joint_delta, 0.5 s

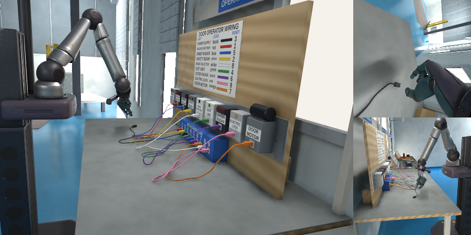R joints -40 41 -31 124 -75 -59 -18, 432 217 88, 52 21 -83, -38 93 -1, 16, tips 15 25 124, 15 69 125, 6 43 74, -10 40 66, -21 39 59. Torso joints 719. Base. Camera 228 -1247 392, 32 93 -21, 95 -31 6

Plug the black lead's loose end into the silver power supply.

R601593507374320313331499t500500500i500500500m500500500r500500500l500500500 B500500500
